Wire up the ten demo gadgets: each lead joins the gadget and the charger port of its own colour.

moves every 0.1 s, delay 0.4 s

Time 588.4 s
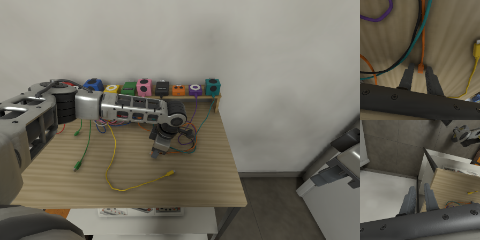C542 R575581286492598516410500455019e624536221 L476625335462592504488500401026e430553317 E525542

hold
hold
hold
L498490498499504500500
L498476496499509500500
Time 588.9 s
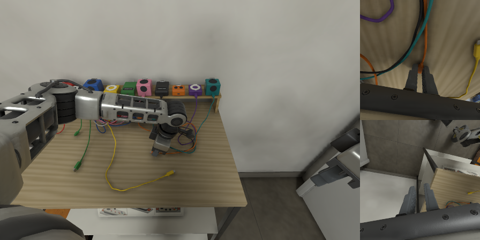C542 R575581286492598516410500455019e624536221 L476625335462592505488500401011e430553317 E525542

L500460499500516500500
L504452502500523500500
L511455508500529500500
L517462515500531500500e503478505
L520471522500532500500
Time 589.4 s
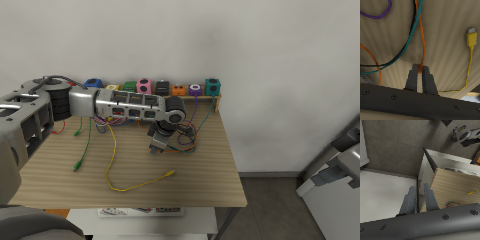C542 R575581286492598516410500455019e624536221 L476616334463593509475500403011e427549317 E525542

L522479528500532500500
L524486536500532500500
L525491541500533500500
L524496544500533500500e509495503
